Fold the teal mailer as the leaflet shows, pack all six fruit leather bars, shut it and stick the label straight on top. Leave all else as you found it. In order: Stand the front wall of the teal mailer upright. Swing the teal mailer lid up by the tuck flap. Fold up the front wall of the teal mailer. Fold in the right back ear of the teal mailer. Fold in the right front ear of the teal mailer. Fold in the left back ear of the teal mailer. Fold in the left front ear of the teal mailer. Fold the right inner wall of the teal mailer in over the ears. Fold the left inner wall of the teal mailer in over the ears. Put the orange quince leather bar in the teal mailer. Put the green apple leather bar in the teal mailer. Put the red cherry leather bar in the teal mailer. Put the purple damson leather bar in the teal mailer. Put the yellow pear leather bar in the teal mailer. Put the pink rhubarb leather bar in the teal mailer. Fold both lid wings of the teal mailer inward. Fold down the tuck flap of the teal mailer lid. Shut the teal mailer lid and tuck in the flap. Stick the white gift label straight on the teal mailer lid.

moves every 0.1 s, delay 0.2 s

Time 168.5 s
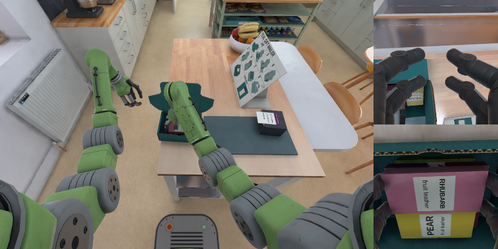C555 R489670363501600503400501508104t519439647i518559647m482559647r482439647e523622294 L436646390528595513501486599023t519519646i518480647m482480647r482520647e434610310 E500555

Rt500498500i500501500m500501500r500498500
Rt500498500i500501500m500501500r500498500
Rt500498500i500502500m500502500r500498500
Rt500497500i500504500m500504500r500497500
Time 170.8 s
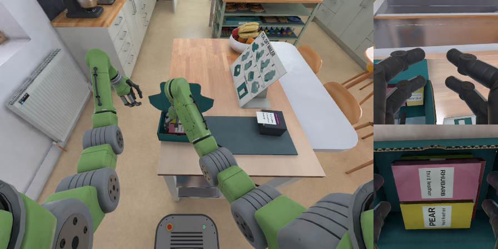C555 R490664364500600504400500508117t519433647i518566647m482566647r482434647e523621294 L436646390528595513501487599023t519519646i518480647m482480647r482520647e434609310 E500555

R521490498501493500500t500509502i500487502m500487502r500513502
R523494497501492500500t500503499i500498499m500497499r500503499
R523495497501491500500t500502499i500499499m500498499r500502499
R523494498501491500500t500499498i500501498m500502498r500498498
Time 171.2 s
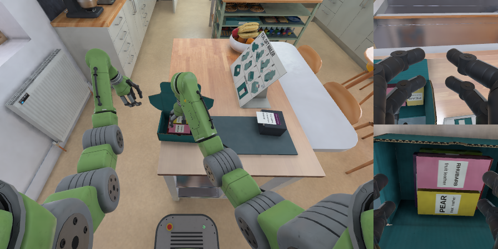C555 R497656363499600506400499498101t519441648i518558649m482557648r482443648e526619293 L436646390528595513501487599023t519519646i518480647m482480647r482520647e434609310 E500555

R523494498501491500500t500502499i500498499m500497499r500503499
R523495497502491500500t500504500m500497500r500503500
R523495497502491500500t500506500i500496500m500495500r500505500
R523495497502491500500i500495500
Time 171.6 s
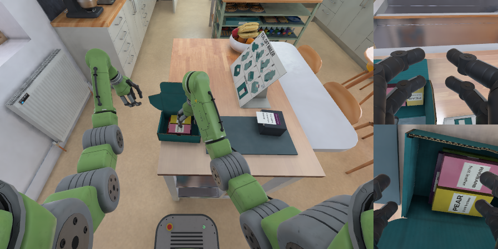C555 R506654363498600508401499486100t519441646i518558647m482557647r482443647e531620290 L436646390528595513501487599023t519519646i518480647m482480647r482520647e434609310 E500555

R524494498501492500500m500495500r500505500
R523495498501492500500t500502500i500495500m500496500
R523495497502491500500t500502500i500495500m500495500r500505500
R523495497502491500500t500503500i500495500m500496500r500504500
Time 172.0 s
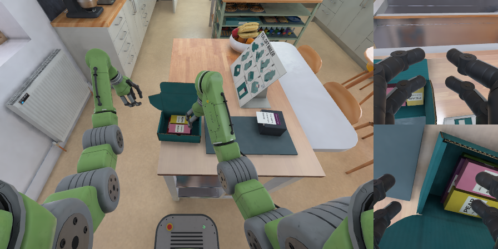C555 R515652362496599510404499473090t519447646i518553647m482552647r482448647e536620287 L436646390528595513501487599023t519519646i518480647m482480647r482520647e434609310 E500555

R523494498502491500500t500503500i500495500m500495500r500505500
R523494498502491501500t500504500i500495500m500496500r500504500
R523495497501491501500t500506500i500495500m500495500r500505500
R521495498501491500500t500504500i500495500m500496500r500505500
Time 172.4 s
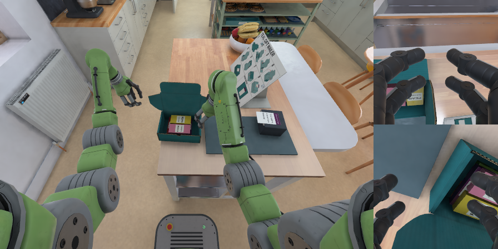C555 R526650362494599513409500458080t519450646i518547647m482546646r482454646e541620284 L436646390528595513501487599023t519519646i518480647m482480647r482520647e434609310 E500555

R519495500502491500500t500505500i500495500m500495500r500505500
R517495503503490500500i500495500m500495500r500505500
R514497504502488500500t500505500i500495500m500495500r500505500
R512497506502487500500t500505500i500495500m500495500r500504500
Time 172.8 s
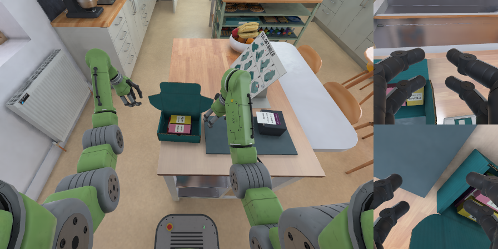C555 R533648361491599514415500448071t519455646i518542647m482542646r482458646e544619283 L436646390528595513501487599023t519519646i518480647m482480647r482520647e434609310 E500555

R510497508503487500500t500505500i500495500m500495500r500505500
R508497509503487500500t500505500i500495500m500495500r500504500
R506497509503486501500t500505500i500495500m500495500r500505500
R505497511504485501500t500505500i500496500m500496500r500505500
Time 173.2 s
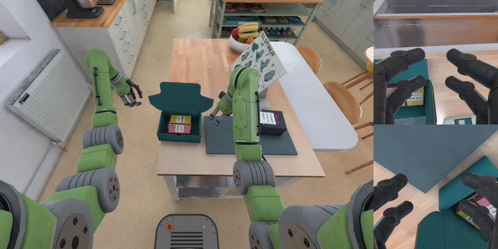C555 R539647365488598515426502433059t519461646i518536647m482536647r482463647e547618285 L436646390528595513501486599023t519519646i518480647m482480647r482520647e434609310 E500555

R504498512504485500500t500505500i500495500m500495500r500505500
R503498513504485500500t500505500i500495500m500495500r500505500
R502498514504484501500t500505500i500495500m500495500r500505500 L502499499
R501498514503484501500t500505500i500495500m500495500r500505500 L512499500500501500500
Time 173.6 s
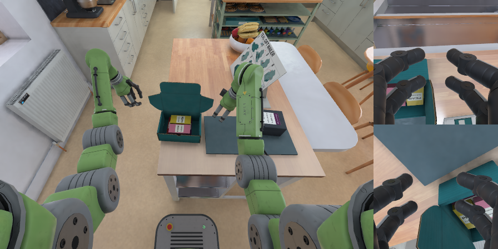C555 R541646370484597517442505418048t519467646i518531647m482531647r482469647e549617288 L436646390528595513501486599023t519519646i518480647m482480647r482520647e434610310 E500555

R501498513503484501500t500505500i500495500m500495500r500505500 L521499500500503500500
R502498513504484501500t500505500i500496500m500496500r500505500 L517499500
R503498513504484501500t500505500i500495500m500495500r500505500
R502498514504485500500t500505500i500496500m500496500r500504500
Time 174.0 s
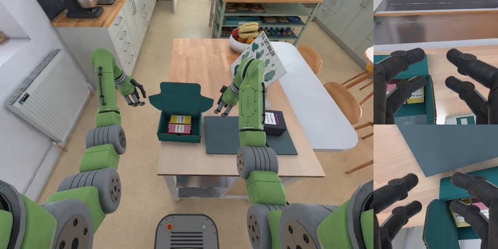C555 R541646377478596516467508406035t519474646i518525647m482525647r482475647e550614294 L441646391528595512504487599023t519519646i518480647m482480647r482520647e436610310 E500555

R501498512504486500500t500502500i500496499m500496499r500504499
R500498507503491500500t500508498i500487496m500487496r500513496
Rt500502499i500496499m500496499r500504499
Rt500508498i500489497m500489497r500511497
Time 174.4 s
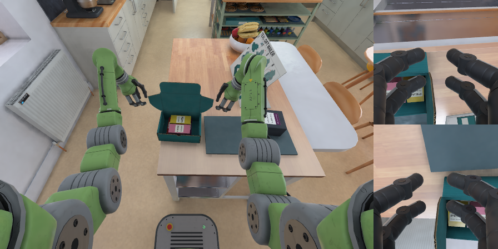C555 R541645383474595516488513402025t519479646i518520646m482520646r482480646e552610299 L442646391528595512504487599023t519519646i518480647m482480647r482520647e437610310 E500555

Rt500497501i500506502m500506502r500494502
Rm500506502
hold
R500500499
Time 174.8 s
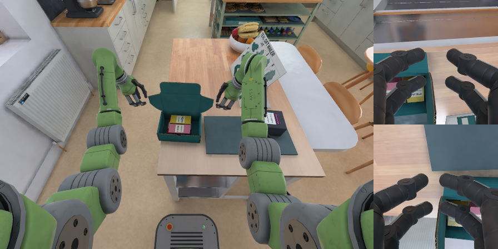C555 R541645383474595516488514402015t519483645i518514645m482514645r482486645e552610300 L442646391528595512504487599023t519519646i518480647m482480647r482520647e437610311 E500555

hold
hold
hold
R490499498t500501500i500498500m500498500r500502500 L510499497t500498500i500503499m500503499r500497499
R480500499t500507498i500489497m500489497r500511497 L521499496t500493498i500511497m500511497r500489497
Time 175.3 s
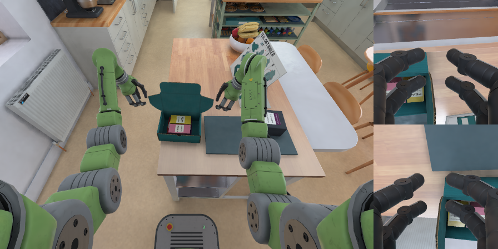C555 R541645383474595516488514402023t519480646i518520646m482519646r482481646e552610300 L442646391529595512504487599023t519519646i518480647m482480647r482520647e437610310 E500555

R474500499t500503500i500497500m500497500r500503500 L526499495t500499499i500502499m500503499r500498499
R474499500t500507498i500490497m500490497r500510497 L526499495t500492497i500512496m500512496r500488496
R475498500t500499502i500502502m500502502r500498502 L525499496500499500500t500501502i500498502m500498502r500502502
R478499499500501501500t500502499i500496499m500497499r500503499 L523499496t500498500i500505499m500504499r500495499
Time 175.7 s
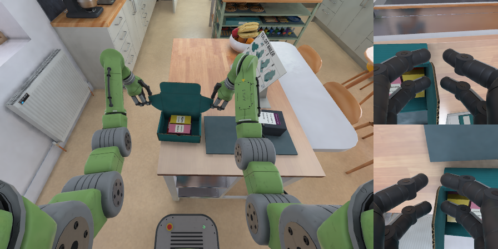C555 R534646383474595516488513402013t519484645i518513645m482513645r482487645e549611300 L449646390528595512504486599013t519515645i518486645m482487645r482514645e440611309 E500555

R487499499t500509496i500486494m500486494r500514494 L514499497t500490496i500514494m500514494r500486494
R495499499t500501500i500501500m500501500r500499500 L505500498t500500501i500498501m500499501r500502501
Rt500507498i500490496m500490496r500510496 Lt500493498i500509497m500509497r500491497
R500499498t500513494i500481490m500480489r500520489 Lt500489495i500516492m500518491r500481491
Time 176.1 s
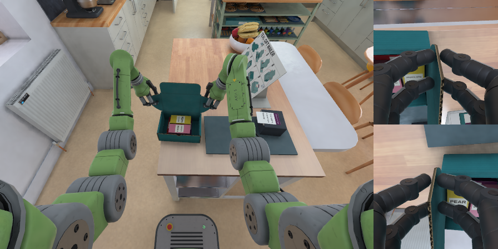C555 R525646384474595516487513402000t519490644i518506643m482508644r482492643e545611300 L457646389528595512503487599000t519509644i518494643m482493643r482508643e444612308 E500555

Rt500515493i500478488m500477488r500523488 Lt500487493i500519490r500480490
Rt500516492i500478487m500476487r500525486 Lt500488493m500519489r500481489
Rt500519490i500474484m500473483r500529482 Lt500484491i500523486m500525485r500475485
Rt500519489i500473483m500472482r500530481 Lt500482489i500526483m500528482r500472482
Lt500481489i500527482m500529481r500471481
hold
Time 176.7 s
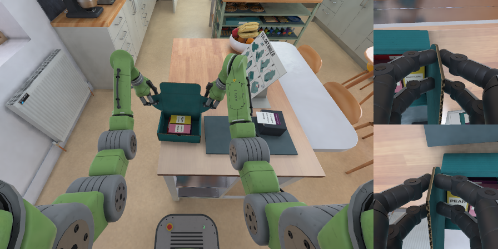C555 R525646384474595516487513402000t519492644i518505643m482506643r482493643e545611300 L458646389528595512503487599000t519508644i518495643m482494643r482507644e444612308 E500555

hold
R500499498500502500500 L500498498500497500500
R499500494497515501500 L501499494496485499500
R497500489493529503500 L503499489493471498500
R495500487491535504500 L504499486491464497500
R493500487491537505500 L506500487491463496500
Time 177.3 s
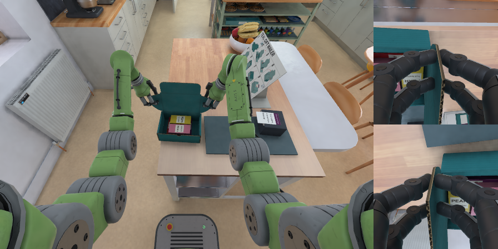C555 R525646383475595517478511403000t519492644i518505643m482506643r482493643e545612299 L458646388528595512494489599000t519508644i518495643m482494643r482507643e445612307 E500555

R492501489492537507500 L507500488492463495500
R491501490493537508500 L508500489492463493500
R490501491494536509500m500471481 L510500490493463492500
R489501493495536509500 L511500492494463491500
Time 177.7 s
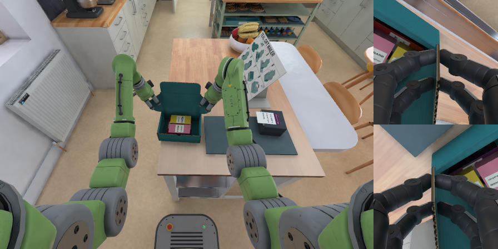C555 R523646379477596518431497428000t519492644i518505643m482506643r482494643e543616296 L459646383525596515443502582000t519508644i518495643m482494644r482506643e446614302 E500555

R488501495497537510500 L511500494495463490500
R488501496498537511500e498509494 L511500495496464490500i500526483m500530479e503511486
R488501497499535511500i500472482m500470480r500528482 L511500496498465490500
R489501499501534510500 L511500498500466490500
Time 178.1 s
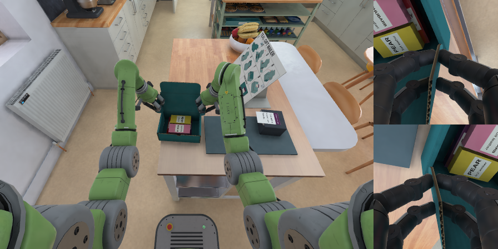C555 R518646376477594525405483475000t519492643i518505643m482507644r482494643e541621292 L464646380527594521410517540000t519507643i518495643m482493644r482506643e448616296 E500555

R489501500502533509500i500472481m500469478r500527482 L511500499501467490500t500482490i500527482m500532478r500474483
R490501500503529508500 L510500499502471491500
R497502498505508504500 L502501497504492495500
R505504494507486499500 L494503495507514500500
